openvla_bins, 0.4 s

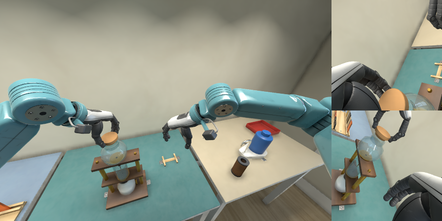R 42 118 422, 0 85 53, -87 -26 42, 67, tips 15 6 124, 21 88 126, 4 88 125. L -206 96 400, 0 85 53, -25 51 -82, 50, tips 16 -15 124, 22 -80 125, 5 -79 125. Base. Camera 686, 0 -85 -53

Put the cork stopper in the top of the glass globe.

128 128 128 128 128 128 180 128 128 128 128 128 128 128 128 128 128 135 132 129 127 128 92 128 128 128 128 128 128 128 128 128 128 128 128
